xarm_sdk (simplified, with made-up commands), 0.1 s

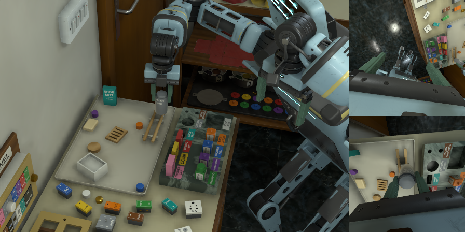R 431 -352 122, 1 0 -100, -83 56 -1, 41. L 399 160 434, 0 -1 -100, 22 -98 1, 110. Base. Camera 1148 894 1255, -40 -65 -64, -86 50 3
right.set_servo_cartesian([430.9, -352.5, 121.5, -179.5, 0.0, -123.9])
right.set_gripper_position(316)
left.set_servo_cartesian([399.0, 159.5, 433.6, 179.7, -0.1, 12.4])
left.set_gripper_position(850)
base.move(0.0, 0.0, 0.0)

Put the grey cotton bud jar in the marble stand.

right.set_servo_cartesian([388.8, -309.7, 125.0, -180.0, 0.1, -110.9])
right.set_gripper_position(287)
left.set_servo_cartesian([398.9, 159.3, 433.8, 179.7, -0.1, 12.4])
